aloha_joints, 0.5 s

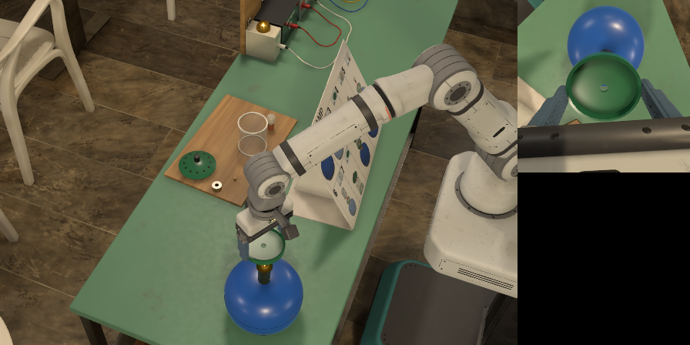R joints -45 35 80 -1 66 76, 494 430 249, 1 -1 -100, 51 86 0, 90. Torso joints 493. Base. Camera 227 1174 1414, 23 -60 -76, -93 -37 1
[-0.786, 0.604, 1.393, -0.014, 1.144, 1.327, 0.82, 0.493, 0.000, 0.000, 0.000]

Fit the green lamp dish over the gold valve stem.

[-0.810, 0.619, 1.398, -0.012, 1.123, 1.350, 0.76, 0.493, 0.000, 0.000, 0.000]
